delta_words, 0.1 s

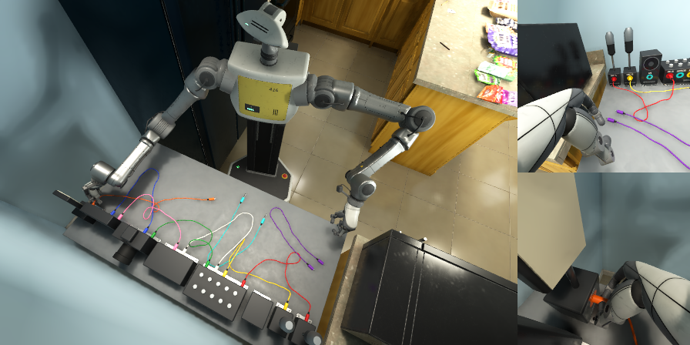R -753 1182 449, -1 85 -53, -88 25 42, 0, tips 18 42 121, 19 64 122, 7 48 67, -11 47 60. L 367 1067 311, -37 93 -2, -6 0 100, 10, tips 17 -32 123, 18 -70 124, 7 -47 81, -11 -43 71. Base. Camera 1229, 3 88 47, 100 -4 0

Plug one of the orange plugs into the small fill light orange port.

R away 1 tipaway 0t502524487i506471483m500501498r500501499 L right 0 open 1t500500500i500500500m500500500r500500500 B500500500
